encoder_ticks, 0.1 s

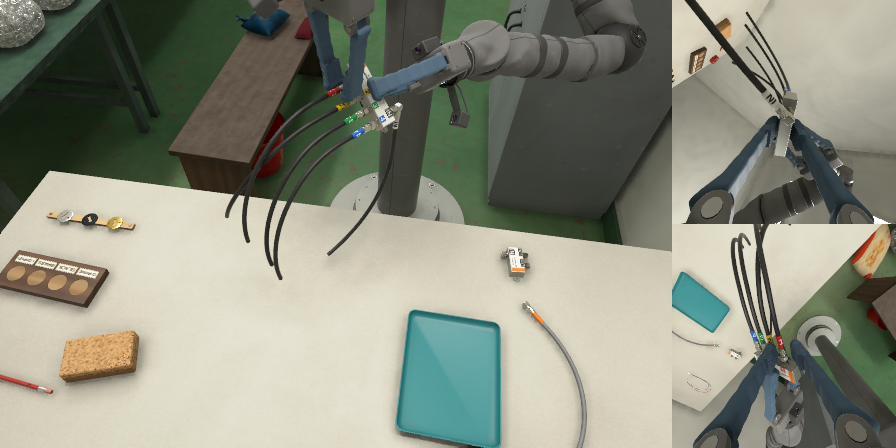R joints 98 9 -72 48 143 -143 -43, 653 -85 336, -5 4 -100, -64 -77 0, 21. L joints 45 30 -57 110 -7 -25 22, 634 -44 311, 72 -68 14, 37 55 74, 16. Camera 1228 13 753, -61 -13 -78, -16 99 -4
3164,2148,1229,2589,3676,419,1554,21,2563,2391,1396,3302,1969,1762,2297,16

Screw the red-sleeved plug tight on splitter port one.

3163,2147,1229,2589,3675,420,1554,21,2447,2302,1513,3306,2062,1765,2449,0
